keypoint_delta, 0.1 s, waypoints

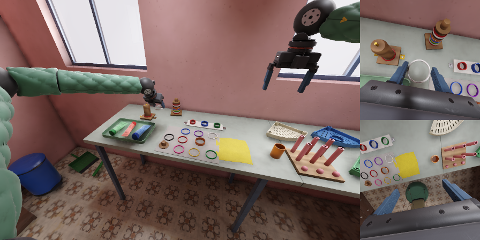R 389 169 481, 0 100 0, 97 0 -25, 110. L -142 397 785, 19 82 54, 95 0 -32, 59. Base. Camera 543, 0 55 84, 100 0 0

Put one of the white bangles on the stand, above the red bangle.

R499499500500501500500501500 L407500577496500501506499501 B500500500
